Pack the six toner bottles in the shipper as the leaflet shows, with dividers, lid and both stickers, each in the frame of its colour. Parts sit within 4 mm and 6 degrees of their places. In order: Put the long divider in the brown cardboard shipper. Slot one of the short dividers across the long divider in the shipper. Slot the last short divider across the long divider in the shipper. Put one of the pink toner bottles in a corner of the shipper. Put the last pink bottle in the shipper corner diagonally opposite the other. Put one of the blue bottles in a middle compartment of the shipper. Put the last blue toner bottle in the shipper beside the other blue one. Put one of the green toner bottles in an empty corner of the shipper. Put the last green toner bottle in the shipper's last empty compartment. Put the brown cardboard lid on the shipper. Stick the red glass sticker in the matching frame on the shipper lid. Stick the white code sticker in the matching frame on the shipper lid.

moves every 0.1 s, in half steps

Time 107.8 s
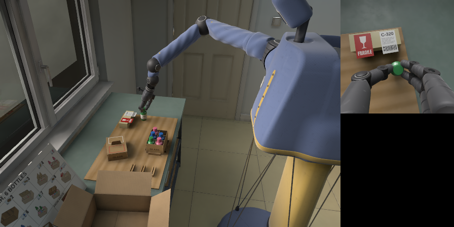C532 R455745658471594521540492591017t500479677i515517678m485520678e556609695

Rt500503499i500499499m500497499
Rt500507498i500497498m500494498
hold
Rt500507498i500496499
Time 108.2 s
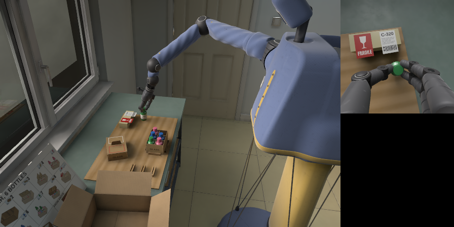C532 R454745658471594521540492591015t500480676i515516678m485519678e555609695

R503482497i500496499m500494499
R503456497
R501426496t500507497m500493498e513464505
R501402496t500508497i500495498e515452505
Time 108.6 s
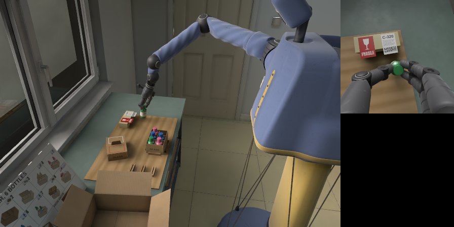C532 R455740658471594520540492591015t500480676i515515678m485519679e557604696

R509396486500494500500t500509497i500494498m500492497e520450506
R521402465500488498500e522456507
R534426441500482498500t500509497i500494498m500491497e518470506
R546456420500474500500e513482505
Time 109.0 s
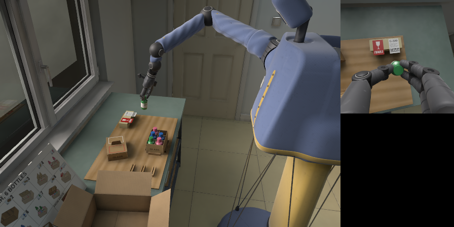C532 R457719653470594518534493594014t500481676i515515678m485519678e563594698

R554480409502470500500
R555492404500468498500
R555496404500468498500
R555498404500468500500e495502497
